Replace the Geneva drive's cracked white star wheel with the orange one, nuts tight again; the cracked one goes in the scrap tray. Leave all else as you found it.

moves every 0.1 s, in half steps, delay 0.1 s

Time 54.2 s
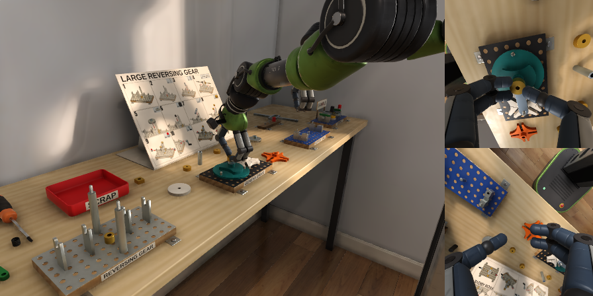C520 R565554494500600500510500401033t500474629i512524630m488524630e633489423 L507577442499600500441499581013t500513626i512482631m488484630e546492352

L501504497499426498500t500495499i500508497
L501504497500398500500
L501504495500374500500
L501504495498356501500
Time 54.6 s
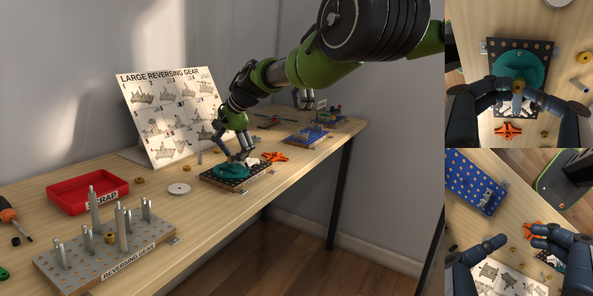C520 R565554494500600500510500401033t500474629i512524630m488524630e633489423 L507577442501600500414501551013t500514626i512483631m488485630e545492356

L501504495498344501500
L501506495498340501500
L502506496498340501500
L504506495498340501500
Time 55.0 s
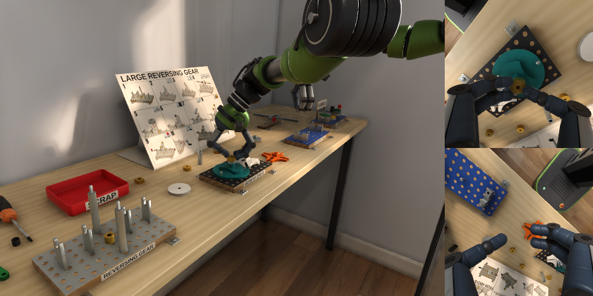C520 R564554495500600500510500401033t500474629i512524630m488524630e633489423 L507577442501600501405501468013t500514626i512483631m488485630e542490370

L504504495498340501500
L505504497497340499500
L505504497497340499500
L505504497497342499500
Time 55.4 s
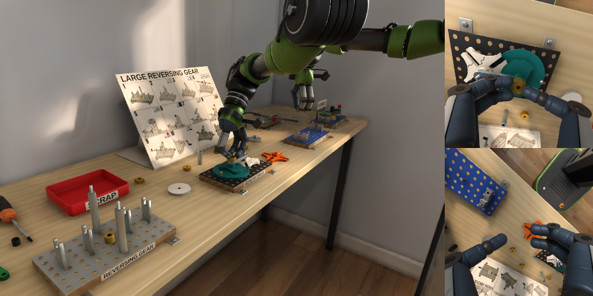C520 R564554494500600500510500401033t500474629i512524630m488524630e633489423 L507577441500600501466501406013t500514626i512483631m488485630e536486383

L506504499499342498500
L506504499499342498500
L507504500499340498500
L505504501499340498500
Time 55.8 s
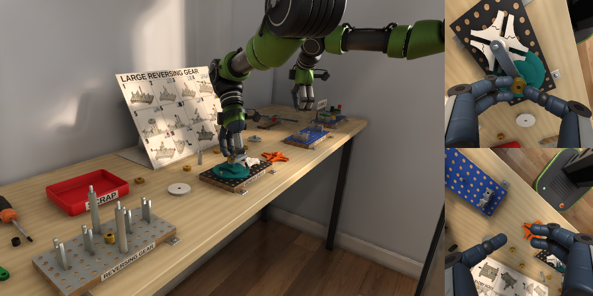C520 R564554494500600500510500401033t500474629i512524630m488524630e633489423 L507577441499600501552501414013t500514626i512483631m488485630e531485384

L505506501500340500500
L505506501500340500500
L504506502500340500500
L504506502502340499500
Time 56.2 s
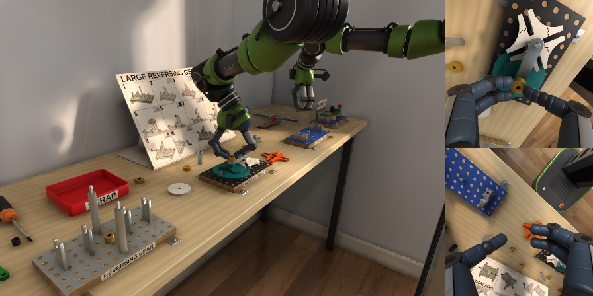C520 R565554494500600500510500401033t500474629i512524630m488524630e633489423 L507577441499600500597501476013t500514626i512483631m488485630e531487377

R500500500 L502506503502340499500
L502506503502340499500
L499506503502340499500
L499506503502346499500
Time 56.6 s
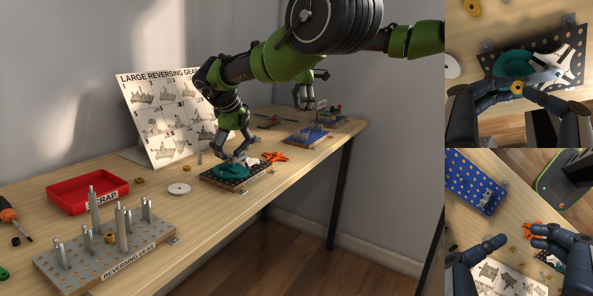C520 R565554494500600500510500401033t500474629i512524630m488524630e633489423 L508577441499600499579501561013t500513626i512483631m488485630e538491364

L498506501502362499500
L500506500502378499500
L500506500502414499500t500497499i500504498m500502499
L499506498500480500500t500499500i500501500m500501500
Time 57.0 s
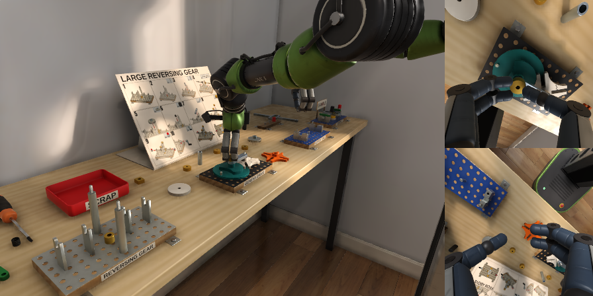C520 R565554494500600500510500401033t500474629i512524630m488524630e633489423 L507577442500600499503501600013t500513626i512483631m488484630e546492353

L501506497500542500500t500501500i500499500m500499500
L501506497500590500500t500503500i500497500m500497500
L502506499500622500500t500504501i500496500m500496500
L503504498501642497500t500508502i500493500m500493500
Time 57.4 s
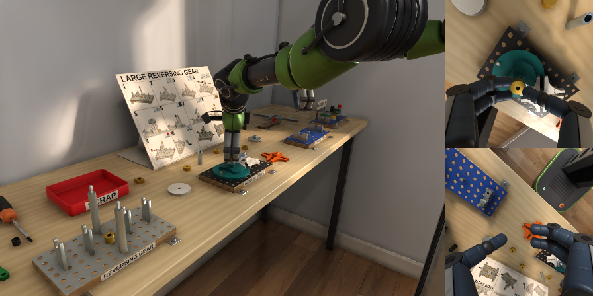C520 R565554494500600500510500401033t500474629i512524630m488524630e633489423 L507577442499600499515501599015t500514625i512482631m488483630e545492354

L503502498501654497500t500511504
L503500498501658497500t500511504m500495501
L502498499501658497500t500506502i500499499
L502496499499658498500t500502501
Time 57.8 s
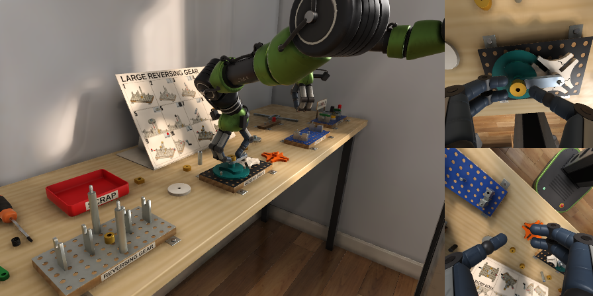C520 R564554494500600500510500401033t500474629i512524630m488524630e633489423 L507578442499600500589501546034t500526629i512475631m488476630e536490368

L502496496497658499500t500499500
L502496496497658499500
L502498496497658499500
L501498497496658498500
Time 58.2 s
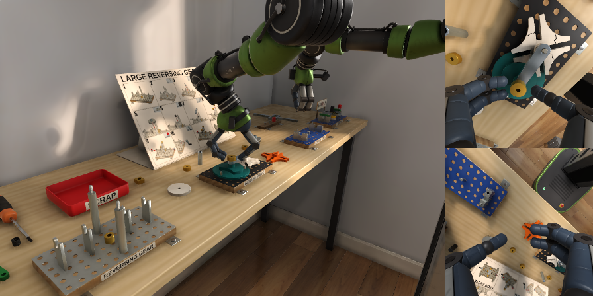C520 R564554494500600500510500401033t500474629i512524630m488524630e633489423 L507578442499600501591502459034t500526629i512475630m488475631e530486380

L501498497496658500500
L501496497497656499500
L501498497498656501500
L501498497498656501500
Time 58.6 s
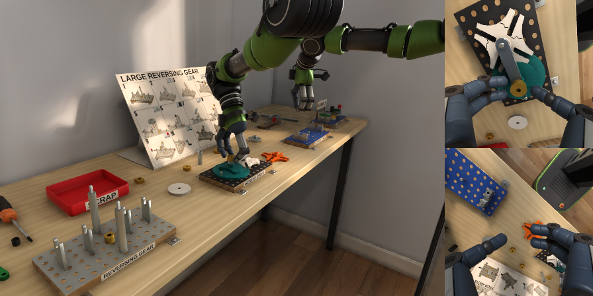C520 R564554495500600500510500401033t500474629i512524630m488524630e633489423 L507578441500600501525501403034t500526629i512475630m488475631e533485385

L501498497498658501500
L501498497498658501500
L499498498498658501500
L499500498499656503500
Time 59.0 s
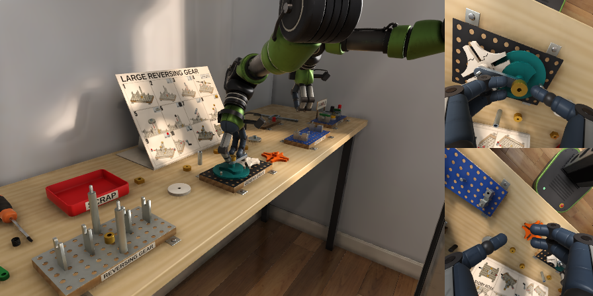C520 R565554495500600500510500401033t500474629i512524630m488524630e633489423 L507578442501600501440501420034t500526629i512475630m488475631e539488377

L501500497501656502500
L501500497501656502500
L501498497500658500500
L501498497501652502500t500493500i500507500m500507500
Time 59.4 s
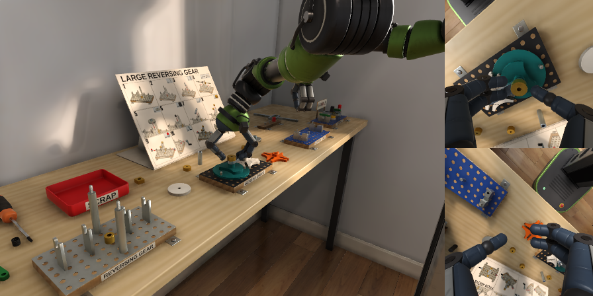C520 R565554494500600500510500401033t500474629i512524630m488524630e633489423 L507578442501600499400501497034t500526629i512475630m488475631e544491362

L502498499503636501500t500488500i500512500m500512500
L502500499504620500500t500488500i500512500m500512500
L500498500504596500500t500499499i500500499m500501499
L500500500503560501500t500498496i500499498m500499498
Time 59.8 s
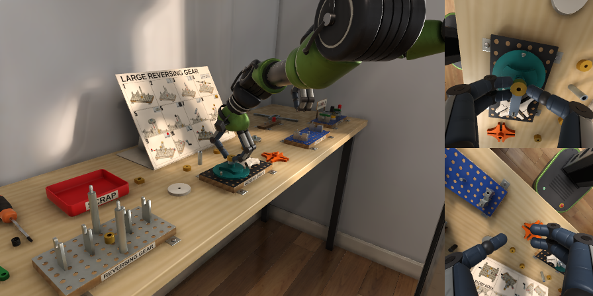C520 R564554494500600500510500401033t500474629i512524630m488524630e633489423 L507578442500600499427501568017t500518631i512484631m488485631e546492353

L502500499503528501500t500495495i500502497m500501497
Lt500496497i500502498m500501498
Lt500496499i500504499m500503499
hold
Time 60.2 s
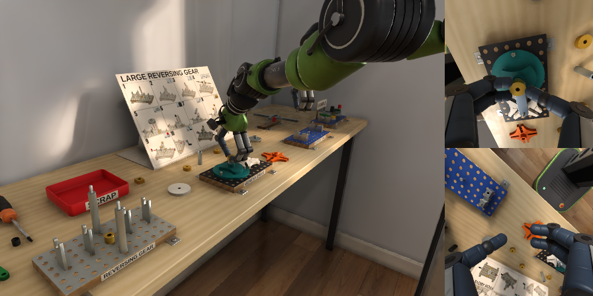C520 R564554494500600500510500401033t500474629i512524630m488524630e633489423 L507578442499600500441500581017t500517628i512483629m488484629e546492352

L502498499500498500500t500496499m500504500
L501498497499474498500t500495498i500505498m500504499
L501498497500442500500
L501498497500412500500t500494498i500505498m500505498
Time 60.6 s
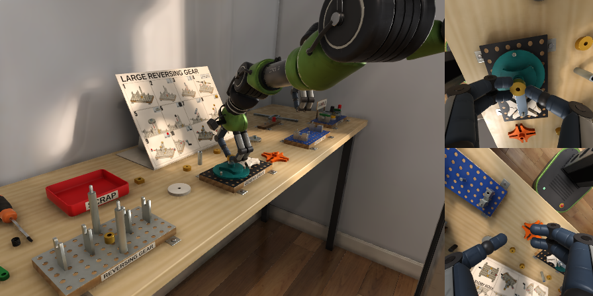C520 R564554494500600500510500401033t500474629i512524630m488524630e633489423 L507578442500600500436500577017t500517628i512484630m488484630e546492352

L501498497501386502500i500506498
L501498497501366502500t500493497
L501498497501350502500
L501500497499344503500i500505497
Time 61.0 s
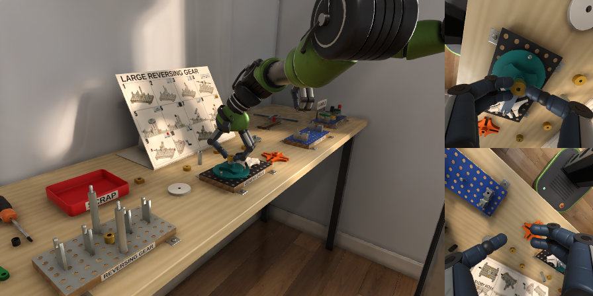C520 R564554494500600500510500401033t500474629i512524630m488524630e633489423 L507578442501600500401501512016t500518629i512484630m488485630e544492361

L501500497498342501500
L502498496498342501500
L502498496498342501500
L502498496497342499500
